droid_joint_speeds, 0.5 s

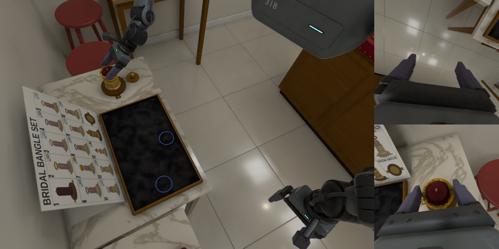R joints 21 84 -79 105 18 -34 -85, 421 -532 117, 71 -24 -66, -32 -95 0, 74. L joints 85 68 -100 122 -75 -10 -45, 376 326 228, 3 -4 -100, -12 -99 3, 94. Torso joints 633. Base. Camera 643 169 829, -37 -33 -87, -73 68 5

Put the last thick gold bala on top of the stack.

[0.00, 0.00, 0.00, 0.00, 0.00, 0.00, 0.00, 0.09, 0.00, 0.00, 0.00, 0.00, 0.00, 0.00, 0.00, 0.00, 0.000, 0.000, 0.000, 0.000]
